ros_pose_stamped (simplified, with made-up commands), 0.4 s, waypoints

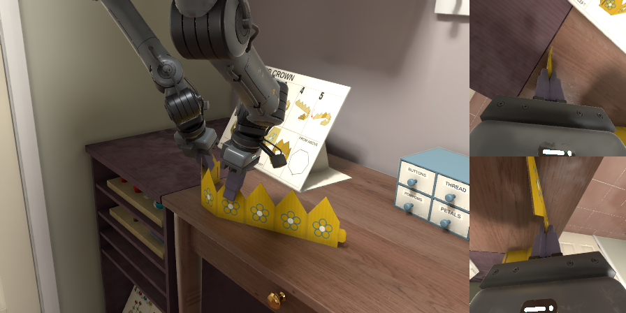R 365 18 69, -11 24 -96, -91 -42 0, 5. L 422 194 68, 46 19 -87, 38 -93 0, 4. Base. Camera -244 -759 521, 58 73 -35, 79 -62 1
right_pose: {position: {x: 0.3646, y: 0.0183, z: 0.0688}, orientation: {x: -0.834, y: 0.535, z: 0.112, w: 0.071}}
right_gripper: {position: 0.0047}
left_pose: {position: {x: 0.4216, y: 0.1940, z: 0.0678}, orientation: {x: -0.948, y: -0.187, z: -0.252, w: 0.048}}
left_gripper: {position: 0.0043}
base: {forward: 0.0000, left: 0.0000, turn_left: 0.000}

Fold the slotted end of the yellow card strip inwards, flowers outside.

right_pose: {position: {x: 0.3656, y: 0.0187, z: 0.0689}, orientation: {x: -0.830, y: 0.542, z: 0.112, w: 0.072}}
right_gripper: {position: 0.0406}
left_pose: {position: {x: 0.4239, y: 0.1946, z: 0.0683}, orientation: {x: -0.946, y: -0.199, z: -0.251, w: 0.052}}
left_gripper: {position: 0.0423}
base: {forward: -0.0001, left: 0.0001, turn_left: 0.000}
